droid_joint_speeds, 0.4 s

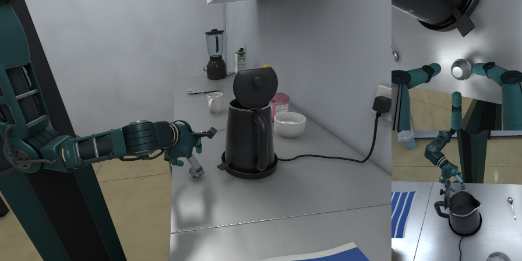R joints -33 -13 115 64 -72 115, 233 293 66, -12 48 -87, 7 -87 -49, 60, tips 0 -38 152, 33 19 152, -33 19 152. Torso joints 829. Camera 632 -101 436, -62 66 -43, 76 65 -10

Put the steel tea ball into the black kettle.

[-0.10, 0.02, -0.29, 0.06, 0.20, -0.21, 0.59, 0.000, 0.000, 0.000, 0.000, 0.000, 0.000, 0.000, 0.000, 0.000, 0.000]
